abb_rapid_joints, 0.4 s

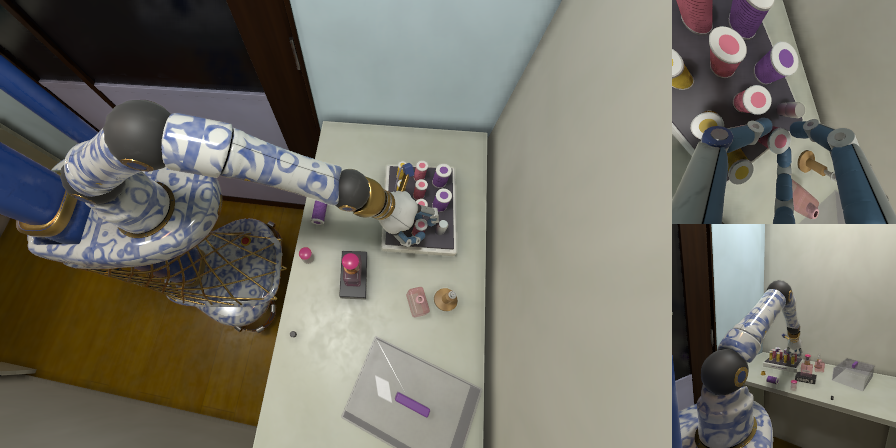R joints 13 47 10 81 -1 14 49, 761 -52 102, 62 3 -78, 44 -84 32, 28, tips 0 -24 147, 14 8 145, -21 13 147. Torso joints 525. Base. Camera 644 -327 831, -11 35 -93, 99 3 -10
MoveAbsJ [12.6,47.1,9.9,81.4,-0.7,13.8,48.8], vmax, fine, tool0;
g_MoveTo 27.5;
Set_thumb [0.0,-24.2,146.9];
Set_index [14.3,8.1,144.7];
Set_middle [-21.2,12.6,147.1];
Set_torso [524.7];
Set_base [0.0,0.0,0.0];

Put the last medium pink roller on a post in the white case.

MoveAbsJ [12.7,47.6,10.0,80.6,-0.6,14.7,48.8], vmax, fine, tool0;
g_MoveTo 36.4;
Set_thumb [0.0,-27.5,145.8];
Set_index [20.7,12.0,145.6];
Set_middle [-24.3,14.8,146.0];
Set_base [0.2,0.0,0.0];
